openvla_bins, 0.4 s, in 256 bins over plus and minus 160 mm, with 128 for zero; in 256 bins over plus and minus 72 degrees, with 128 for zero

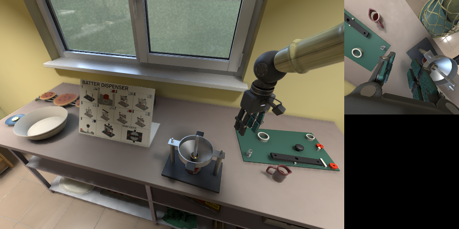R 275 45 603, -1 78 63, -96 16 -21, 42. Base. Camera 663, 0 -78 -63

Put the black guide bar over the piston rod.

196 143 145 128 104 109 96 128 128 128
